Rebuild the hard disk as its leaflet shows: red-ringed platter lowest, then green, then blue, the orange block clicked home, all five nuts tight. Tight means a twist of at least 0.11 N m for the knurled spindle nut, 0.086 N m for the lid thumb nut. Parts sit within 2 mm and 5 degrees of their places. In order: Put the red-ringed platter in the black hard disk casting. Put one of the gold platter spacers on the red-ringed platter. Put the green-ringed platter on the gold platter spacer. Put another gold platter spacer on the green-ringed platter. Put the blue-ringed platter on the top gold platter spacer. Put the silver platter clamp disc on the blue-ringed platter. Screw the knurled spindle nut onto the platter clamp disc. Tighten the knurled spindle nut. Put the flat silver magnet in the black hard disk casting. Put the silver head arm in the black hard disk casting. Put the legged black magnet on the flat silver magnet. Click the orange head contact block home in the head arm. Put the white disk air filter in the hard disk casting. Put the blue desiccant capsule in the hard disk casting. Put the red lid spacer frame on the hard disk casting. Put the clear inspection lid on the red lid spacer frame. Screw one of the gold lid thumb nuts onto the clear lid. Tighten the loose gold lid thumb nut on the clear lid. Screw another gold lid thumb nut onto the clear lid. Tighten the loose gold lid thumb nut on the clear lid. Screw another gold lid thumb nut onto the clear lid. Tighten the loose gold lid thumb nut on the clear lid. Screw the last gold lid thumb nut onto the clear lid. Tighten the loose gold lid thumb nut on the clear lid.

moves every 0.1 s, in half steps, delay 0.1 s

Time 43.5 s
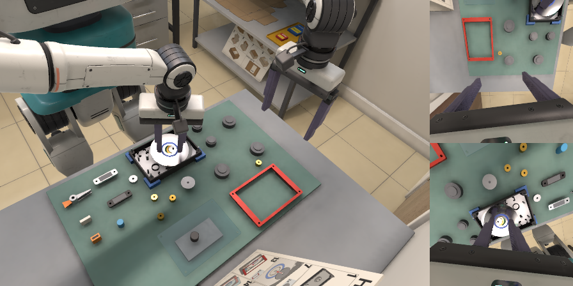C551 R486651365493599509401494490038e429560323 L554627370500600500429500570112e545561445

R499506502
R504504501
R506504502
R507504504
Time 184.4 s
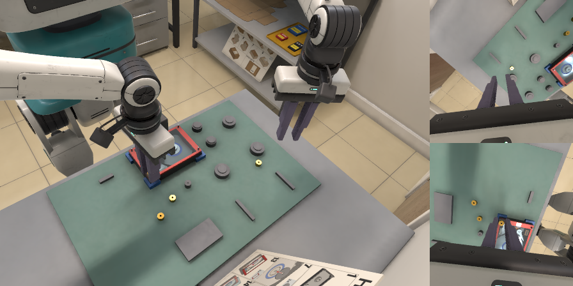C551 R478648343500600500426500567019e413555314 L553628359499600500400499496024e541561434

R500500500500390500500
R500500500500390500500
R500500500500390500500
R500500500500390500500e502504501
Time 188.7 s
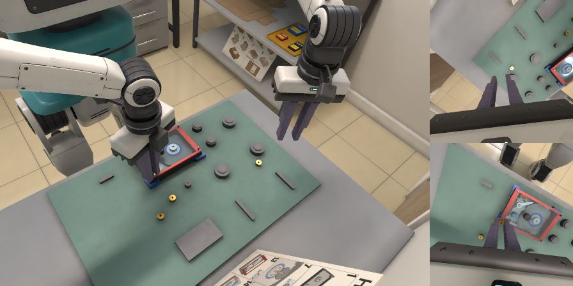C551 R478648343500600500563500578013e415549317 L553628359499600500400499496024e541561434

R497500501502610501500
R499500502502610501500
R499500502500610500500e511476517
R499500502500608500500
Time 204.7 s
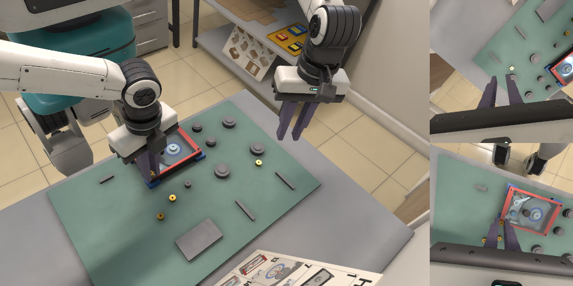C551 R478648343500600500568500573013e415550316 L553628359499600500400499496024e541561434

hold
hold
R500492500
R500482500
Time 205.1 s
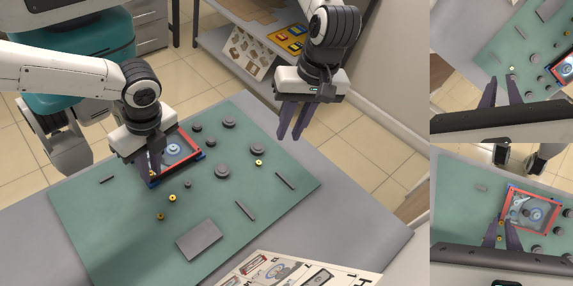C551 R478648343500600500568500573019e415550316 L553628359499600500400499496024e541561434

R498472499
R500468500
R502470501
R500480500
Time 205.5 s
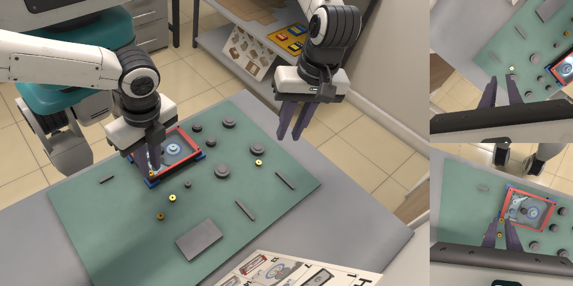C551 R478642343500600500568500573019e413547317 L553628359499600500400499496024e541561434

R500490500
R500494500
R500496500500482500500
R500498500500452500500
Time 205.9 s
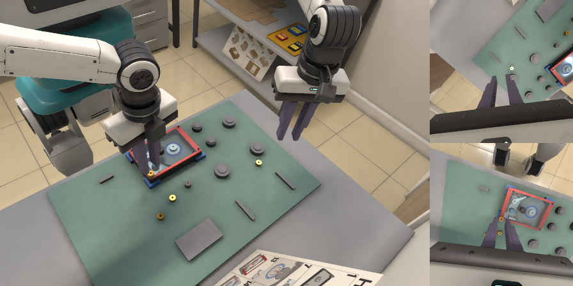C551 R478640343500600500564500577019e412546317 L553628359499600500400499496024e541561434

R500500500500426500500e499508497
R500500500500410500500
R500500500500402500500
R500500500500400500500
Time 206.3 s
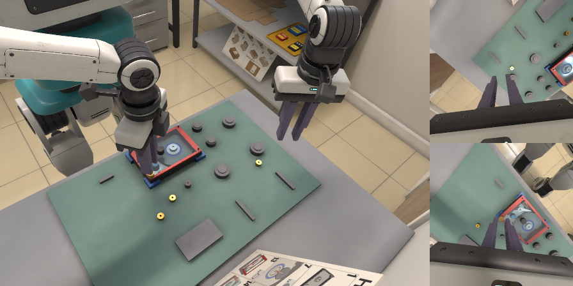C551 R478640343500600500514500599019e412547316 L553628359499600500400499496024e541561434

R500502500500400500500
R500502500500398500500e497510495
R500500500500398500500
R500500500500400500500
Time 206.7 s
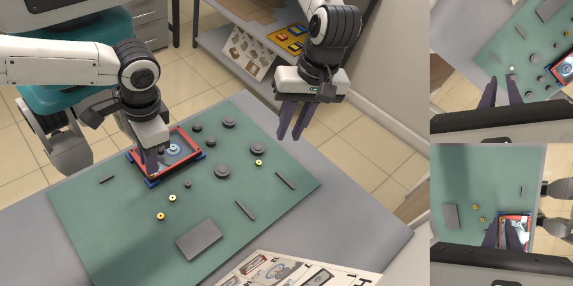C551 R478640343500600500434500575019e411551314 L553628359499600500400499496024e541561434

R500500500500400500500
R500500500500400500500
R500500500500400500500
R500500500500400500500e497508497
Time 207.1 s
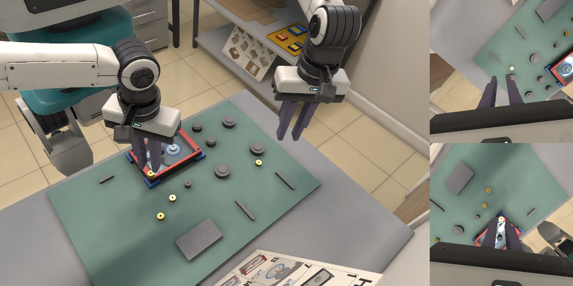C551 R478640343500600500400500509019e411555313 L553628359499600500400499496024e541561434

R500500500500408500500
R500500500500424500500
R503502497500446500505
R512504489500466500500
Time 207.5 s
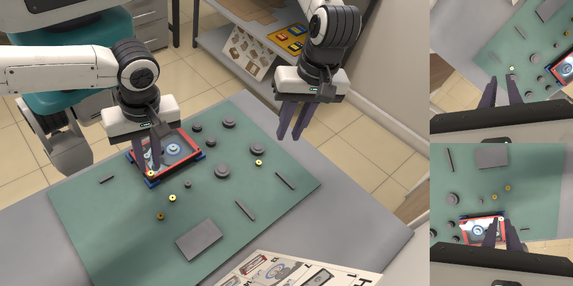C551 R478640343500600500410500456019e410556313 L553628359499600500400499496024e541561434

R521506482499474502500
R530508474499472502500
R536510470500468500500
R536512468501466498500
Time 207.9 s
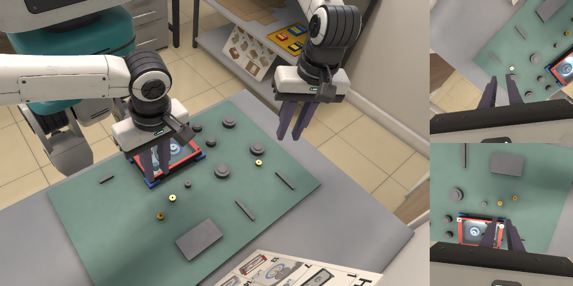C551 R483641338499600500422500437024e413559313 L553628359500600500400499496024e541561434

R533516471501468498500
R527524475498474499500
R520526486498484499500
R509522492498492499500
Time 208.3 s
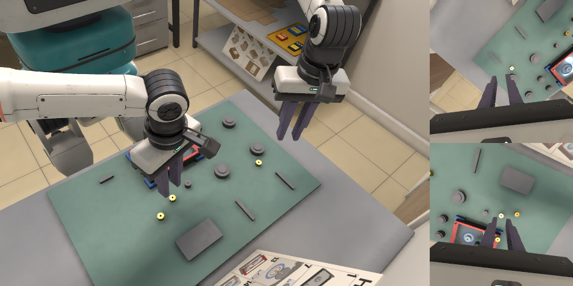C551 R489646333499600500438500422024e418563315 L553628359500600500400500496024e541561434

R503514497
R501508498
R500504500
R500502500
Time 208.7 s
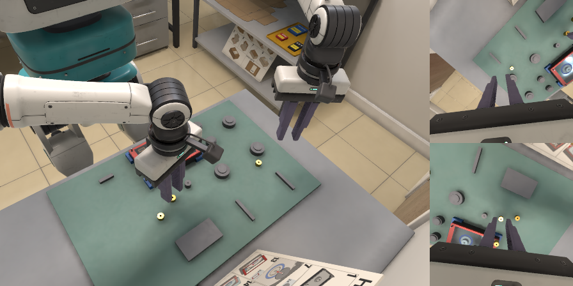C551 R490648332500600500440500420024e419565316 L553628359499600500400499496024e541561434

hold
hold
R500512500
R499524502e504508501
R499528502e504510501
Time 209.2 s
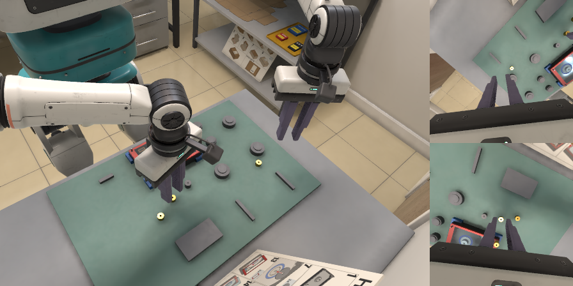C551 R490649332500600500440500420024e419565316 L553628359499600500400499496024e541561434

R502526501e502512501
R500520500e501508503
R500512500 Le499500502
R500506500
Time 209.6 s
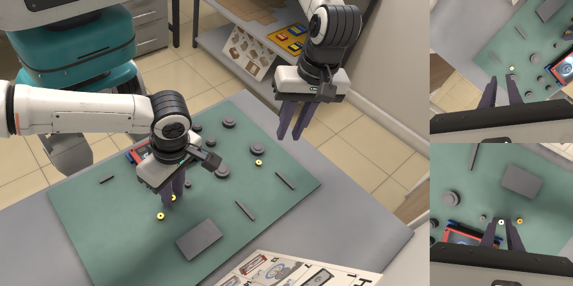C551 R490655332500600500439500420024e420567316 L553628359500600500400500496024e541561434

hold
R500504500
hold
R500500500500500500476
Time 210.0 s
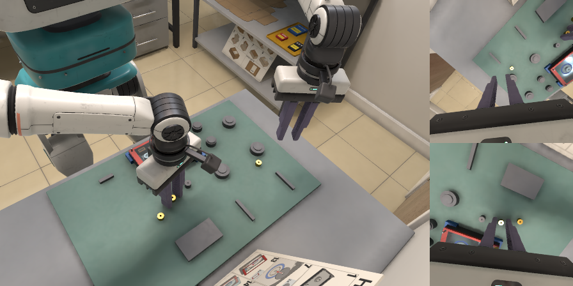C551 R490656332500600500439500420024e420567316 L553628359499600500400499496024e541561434

hold
hold
hold
hold
hold
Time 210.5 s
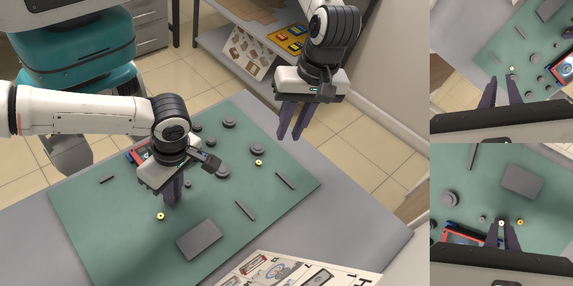C551 R490656332500600500439500420014e420567316 L553628359499600500400499496024e541561434

R500486500
R500462500
R502444513500494500500
R502438537502484501500
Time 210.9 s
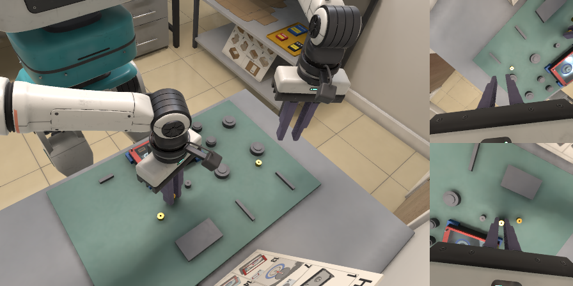C551 R490652332500600500440500420013e420565316 L553628359499600500400499496024e541561434

R502452558502474501500
R503474571500468500500
R505492578500464500500
R505498580500462500500
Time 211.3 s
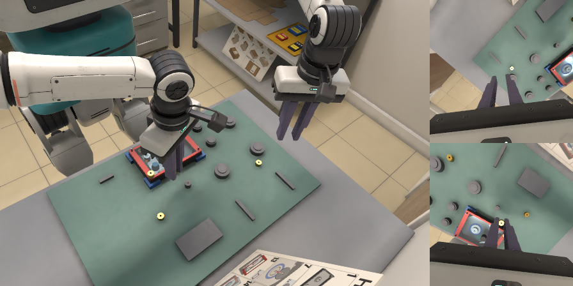C551 R491642344500600500455500411013e422560318 L553628359499600500400499496024e541561434

R505498580502464501500
R505496580502464501500
R505496580500464500500
R505498580500464500500
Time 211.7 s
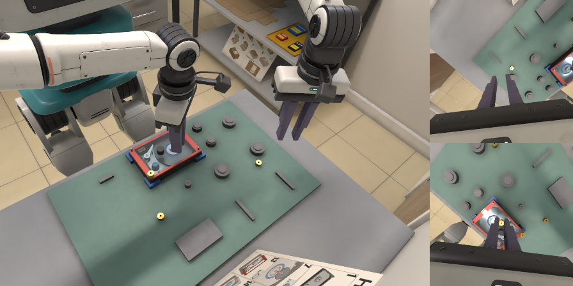C551 R492641363500600500485500401013e430560325 L553628359499600500400499496024e541561434

R504500575500466500500
R503504566503468499500
R502508549503476499500
R501514528500488500500
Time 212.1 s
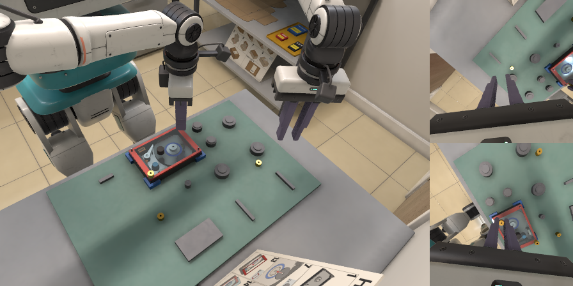C551 R492642378500600500508500400013e436560330 L553628359499600500400499496024e541561434

R501514511500496500500
R501510503
R500506500
R500502500500500500500
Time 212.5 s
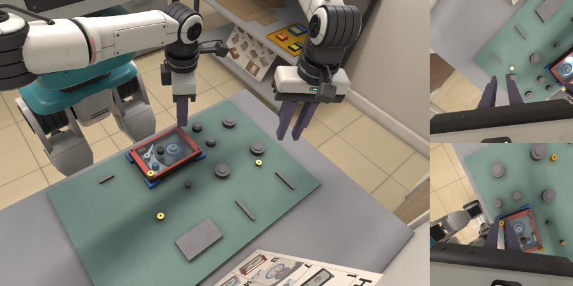C551 R493644381500600500513500401013e438562332 L553628359499600500400499496024e541561434

hold
hold
R494500498
R486502497
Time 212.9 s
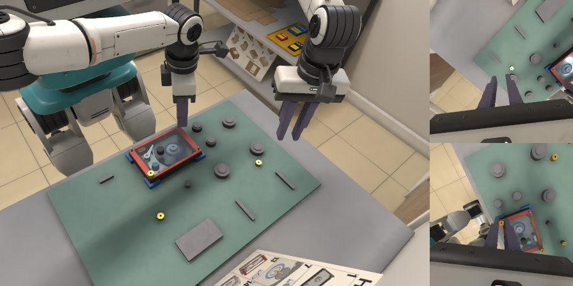C551 R493644381500600500514500401013e438562332 L553628359499600500400499496024e541561434

R488502498
R494502500
R497504501
R498508499
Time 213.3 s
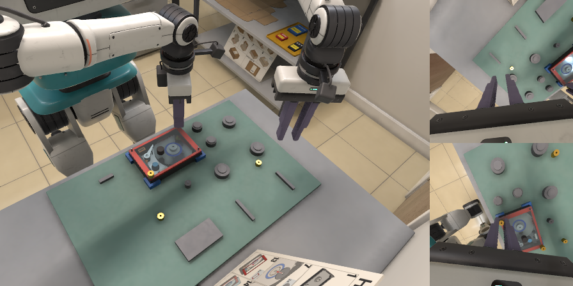C551 R490645381500600500513500401013e437562331 L553628359499600500400499496024e541561434

R498510499
R500512500
R500510500
R500506500
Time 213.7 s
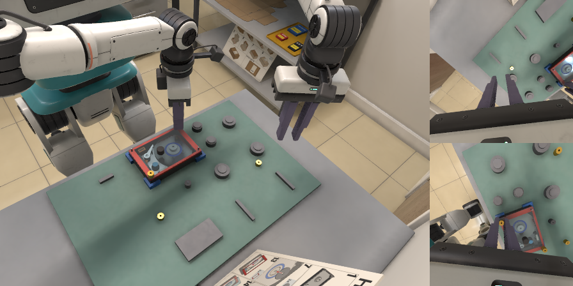C551 R490647381500600500513500401013e437563331 L553628359499600500400499496024e541561434

hold
hold
R500500500500546500500
R500500500500592500500
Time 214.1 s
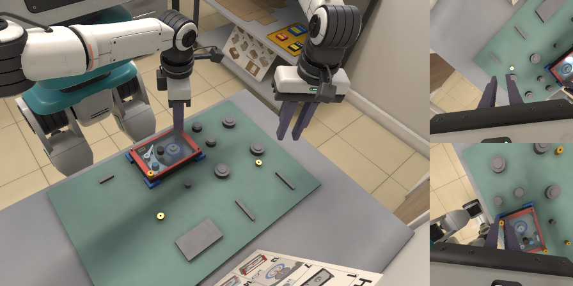C551 R490648381500600500500500400013e437563331 L553628359499600500400499496024e541561434

R500500500500606500500e503486505
R500500500500608500500
R500500500500608500500
R500500500500608500500
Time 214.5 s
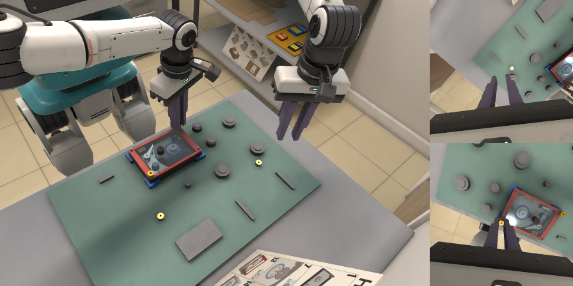C551 R490648381500600500434500425013e437561331 L553628359499600500400499496024e541561434

R500500500500608500500
R500500500500608500500
R500500500500608500500e501484504
R500500500500610500500
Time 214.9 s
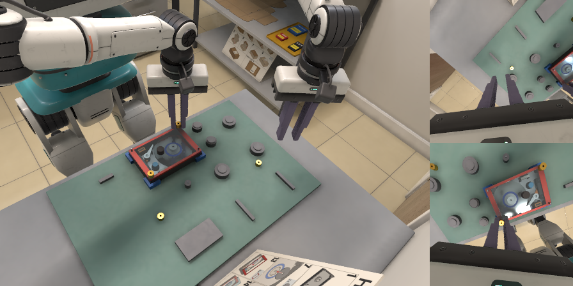C551 R490648381500600500400500497013e437560332 L553628359499600500400499496024e541561434

R500500500500610500500
R500500500500608500500
R500500500500608500500
R500500500500608500500
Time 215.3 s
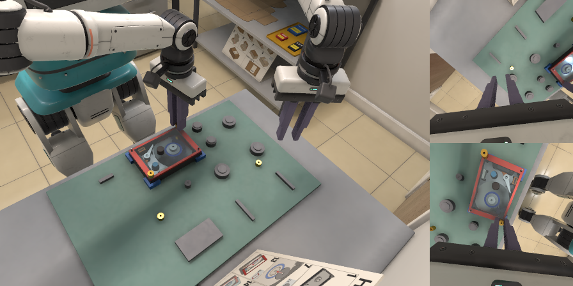C551 R490648381500600500430500572013e438557333 L553628359499600500400499496024e541561434

R500500500500608500500e501478509
R500500500500610500500
R500500500500610500500
R501500498500608500500
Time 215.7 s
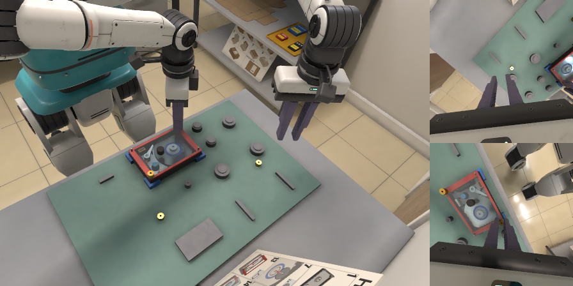C551 R490648381500600500516500599013e438552335 L553628359499600500400499496024e541561434

R501500498500608500500
R501500498500608500500
R501500498500608500500
R501500498500610500500
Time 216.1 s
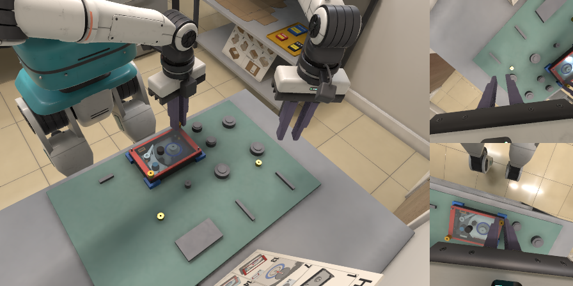C551 R490648381500600500577500564013e438550337 L553628359499600500400499496024e541561434

R501500498500610500500
R501500498498608499500e503470522
R501500498498608499500
R501500498500602500510
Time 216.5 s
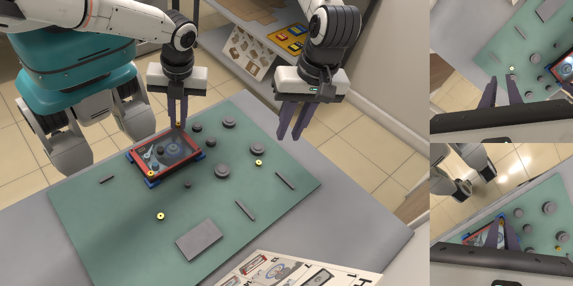C551 R490648381500600500599500486013e439544340 L553628359499600500400499496024e541561434

R501500498500564500506
hold
hold
hold
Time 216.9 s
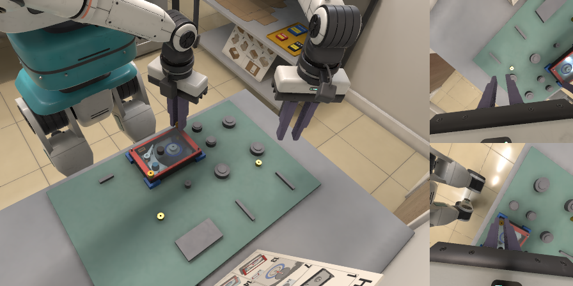C551 R490648381500600501586500450016e439541342 L553628359499600500400499496024e541561434

R499500502499500502500
R499500502500492500500
R499500502500454500500
R500500500500412500500
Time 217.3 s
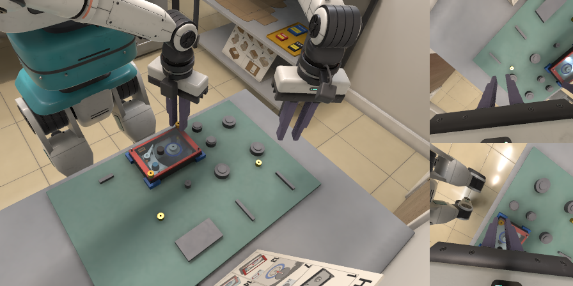C551 R490648381500600500593500463019e439542342 L553628359499600500400499496024e541561434

R500500500500394500500
R500500500500390500500
R500500500500390500500
R500500500500390500500
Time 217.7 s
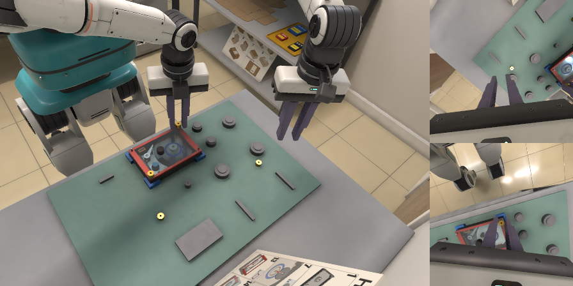C551 R490648381500600500594500533019e438546339 L553628359499600500400499496024e541561434

R500500500500390500500
R500500500500392500500
R500500500501392498500
R500500500500390500500
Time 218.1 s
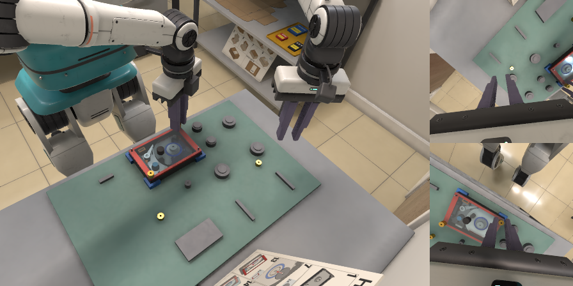C551 R490648381500600500539500592019e438551336 L553628359499600500400499496024e541561434

R500500500500390500500
R500500500500390500500e498512493
R500500500500390500500
R500500500500390500500
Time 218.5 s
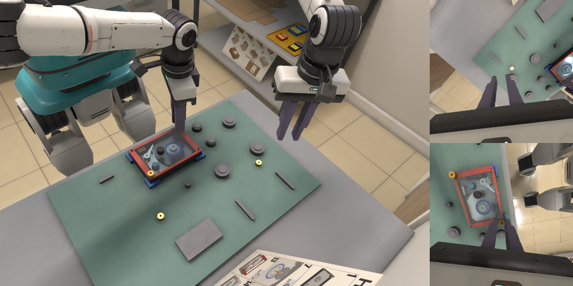C551 R490647381500600500448500586019e438556333 L553628359499600500400499496024e541561434

R500502500500390500500
R500500500500392500500
R500500500500392500500
R500500500500390500500
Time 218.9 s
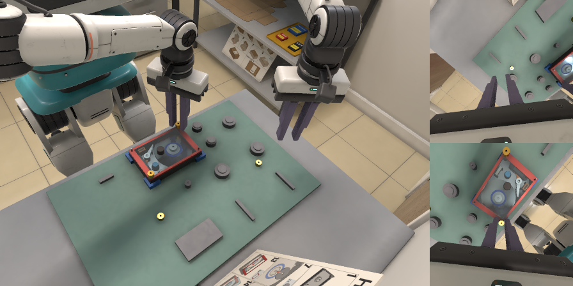C551 R490648381500600500405500530019e437558332 L553628359499600500400499496024e541561434

R500500500500390500500
R500500500500390500500e502506501
R500500500500390500500
R500500500500390500500
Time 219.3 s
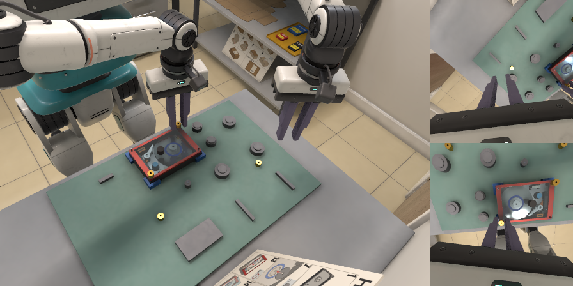C551 R490648381500600500414500449019e437561331 L553628359499600500400499496024e541561434

R500500500499390502500
R500500500500390500500
R500500500500390500500
R500500500500392500500
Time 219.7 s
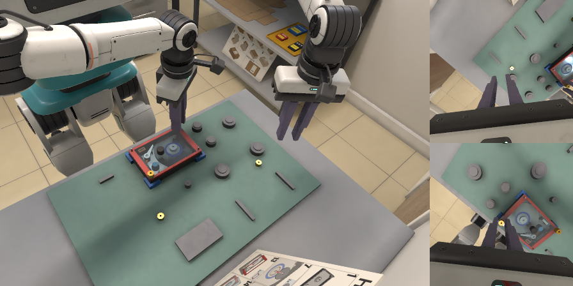C551 R490648381500600501480501402019e437563331 L553628359499600500400499496024e541561434

R500500500500392500500
R500500500500398500500
R500500500498436499500
R500500500498478499500
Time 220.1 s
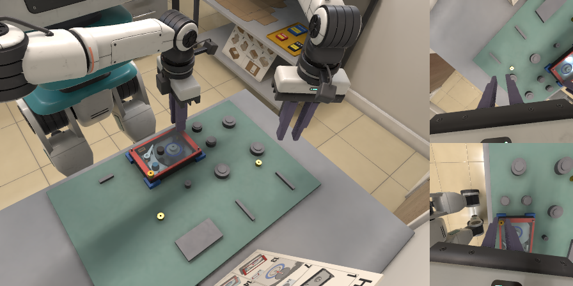C551 R490648381500600500555500417019e437565331 L553628359499600500400499496024e541561434

hold
R500500500500500500481
hold
hold
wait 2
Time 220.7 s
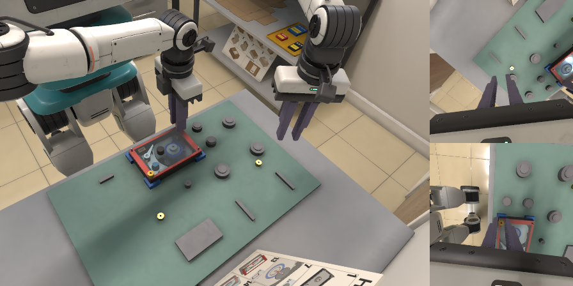C551 R490648381500600500557500418014e437565331 L553628359499600500400499496024e541561434

hold
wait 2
R501500498500546500500e501490503
R501500498500594500500
R501500498500610500500
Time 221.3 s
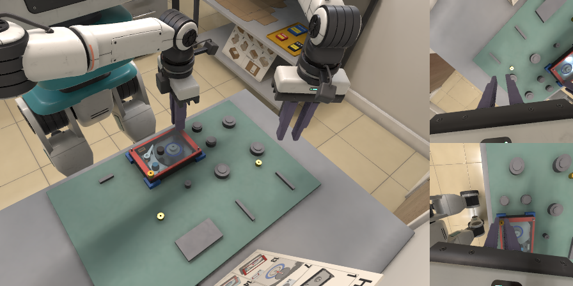C551 R490648381500600500536500407013e437564331 L553628359499600500400499496024e541561434

R501500498500610500500
R501500498500608500500
R501500498500610500500
R501500498500610500500
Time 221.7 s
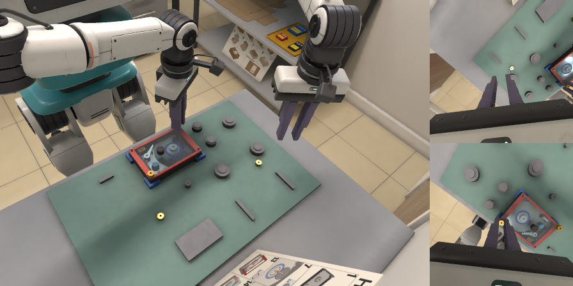C551 R490648381500600500455500411013e437563331 L553628359499600500400499496024e541561434

R501500498500610500500e503486505
R501500498500610500500
R501500498500610500500
R501500498500610500500
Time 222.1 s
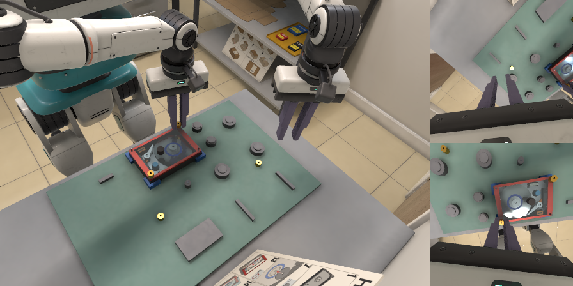C551 R490648381500600500403500474013e437560332 L553628359499600500400499496024e541561434

R501500498500610500500
R501500498500610500500
R501500498500610500500e502482507
R501500498500610500500
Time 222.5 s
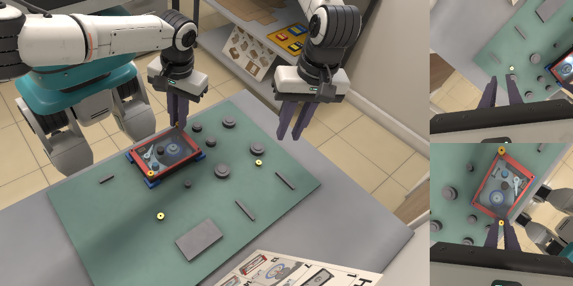C551 R490648381500600500416500554013e437559332 L553628359499600500400499496024e541561434

R501500498500610500500
R501500498499608502500
R501500498499608502500
R501500498500610500500
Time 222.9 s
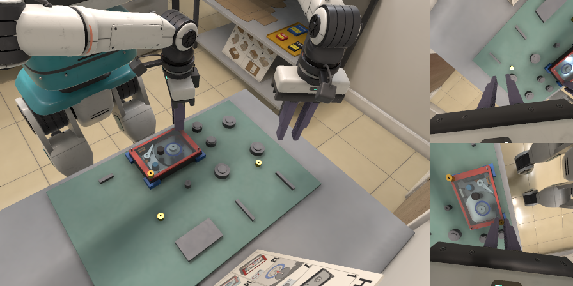C551 R490648381500600500483500599013e438555334 L553628359499600500400499496024e541561434

R500500500498610499500
R500500500498610499500e504476514
R500500500500610500500
R500500500500610500500
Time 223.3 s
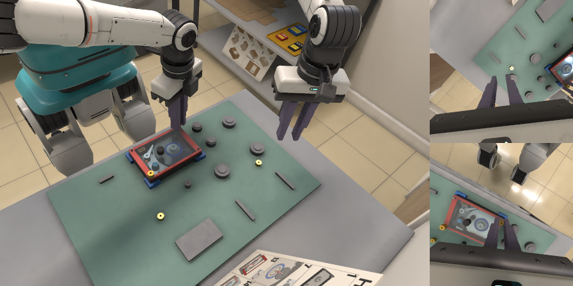C551 R490648381500600500562500579013e438551336 L553628359499600500400499496024e541561434

R500500500500610500500
R500500500500610500500
R500500500500610500500
R500500500500610500500
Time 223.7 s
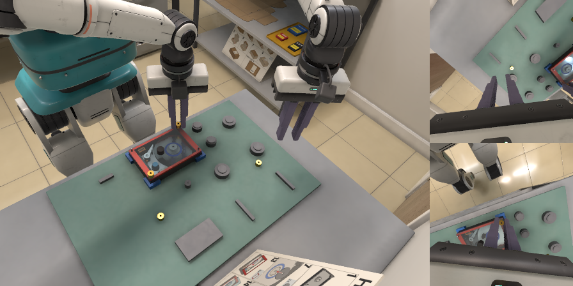C551 R490648381500600500600500496013e438546339 L553628359499600500400499496024e541561434

R500500500499602502510e505474523
R500500500499562502506
R500500500500522500500
hold
